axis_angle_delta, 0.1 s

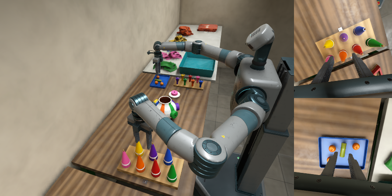R 749 -449 102, 0 0 -100, -8 -100 0, 36. L 546 461 207, 0 0 -100, -96 26 0, 62. Base. Camera 285 1012 930, 31 -75 -59, -94 -34 -5

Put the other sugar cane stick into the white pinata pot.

right position: 0.0 0.0 -2.1; rotation: 0.16 -0.15 0.98 0.1
left position: 0.0 0.0 0.0
base: 0.0 0.0 0.0
